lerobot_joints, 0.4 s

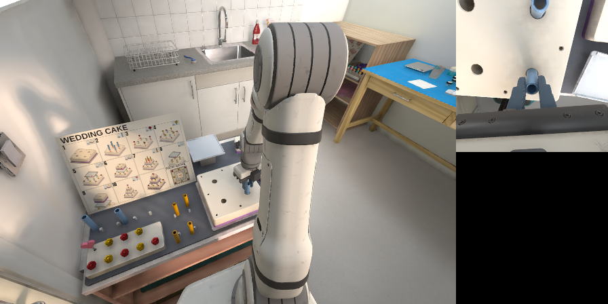R joints 19 18 133 0 29 -30, 408 -119 121, 0 0 -100, 20 -98 0, 18. Torso joints 508. Base. Camera -1 121 744, 68 -26 -69, -36 -93 0
{"j1.pos": 18.8, "j2.pos": 17.5, "j3.pos": 133.3, "j4.pos": -0.4, "j5.pos": 29.4, "j6.pos": -30.0, "grip.pos": 17, "t1.pos": 508.3, "forward.pos": 0.0, "left.pos": 0.0, "turn_left.pos": 0.0}

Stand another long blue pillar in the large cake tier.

{"j1.pos": 18.8, "j2.pos": 20.7, "j3.pos": 133.9, "j4.pos": -0.2, "j5.pos": 25.4, "j6.pos": -30.1, "grip.pos": 12, "t1.pos": 507.8, "forward.pos": 0.0, "left.pos": 0.0, "turn_left.pos": 0.0}
